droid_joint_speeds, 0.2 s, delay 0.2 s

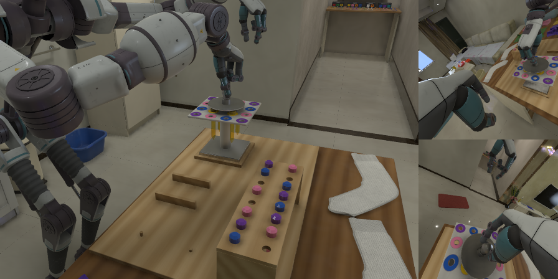R joints 107 19 -70 95 81 -70 -2, 706 171 239, -1 -1 -100, 28 96 -1, 0, tips 4 42 153, 41 71 155, 9 55 87. L joints 84 78 -32 105 90 -77 -2, 672 483 346, 1 0 -100, -91 42 -1, 17, tips 22 -32 153, 23 -85 155, 9 -54 93. Torso joints 411. Base. Camera 1095 -751 571, -39 80 -45, 90 44 -1

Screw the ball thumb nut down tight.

[0.00, 0.00, 0.00, 0.00, 0.00, 0.00, 0.00, 1.00, 0.012, -0.006, -0.005, -0.010, 0.008, -0.001, 0.000, 0.000, 0.000, 0.00, 0.00, 0.00, 0.00, 0.00, 0.00, 0.00, 0.86, 0.000, 0.000, 0.000, 0.000, 0.000, 0.000, 0.000, 0.000, 0.000, 0.000, 0.000, 0.000, 0.00]
